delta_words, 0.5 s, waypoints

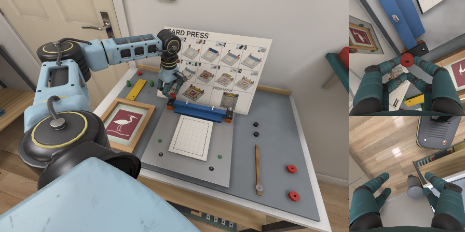R 429 383 -120, -1 100 0, -77 0 64, 70, tips 19 -43 131, 19 43 131, -19 43 131, -19 -43 131. L -21 462 523, 0 100 0, -73 0 -68, 18, tips 19 18 130, 19 -17 130, -19 -5 127, -19 4 127. Base. Head 47 50. Camera 536, 0 77 64, 100 0 0

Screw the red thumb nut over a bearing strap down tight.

R right 0 close 1t500500500i500500500m500500500r500500500 L right 15 up 25 near 13 ccw 3 open 20t500511501i500490501m500483503r500518503 B500500500
